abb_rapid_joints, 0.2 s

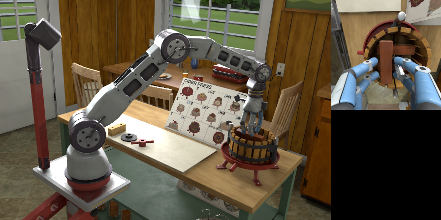R joints 33 40 72 -1 68 -34, 851 -371 195, -1 -2 -100, 100 2 -1, 35, tips 18 -25 147, 18 26 147, -18 25 146, -18 -25 147. Torso joints 371. Base. Camera -370 -894 759, 73 59 -36, 64 -77 4
MoveAbsJ [33.4,40.1,71.8,-1.1,68.1,-34.0], vmax, fine, tool0;
g_MoveTo 35.5;
Set_thumb [18.1,-25.2,146.8];
Set_index [18.4,26.3,146.5];
Set_middle [-18.4,25.2,146.5];
Set_ring [-18.4,-24.9,146.5];
Set_torso [370.8];
Set_base [0.0,0.0,0.0];

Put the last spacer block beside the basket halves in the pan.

MoveAbsJ [33.0,38.0,69.3,-1.1,72.7,-33.7], vmax, fine, tool0;
g_MoveTo 34.6;
Set_thumb [18.1,-25.4,146.8];
Set_index [18.4,25.1,146.5];
Set_middle [-18.4,25.0,146.0];
Set_base [0.0,-0.1,0.0];
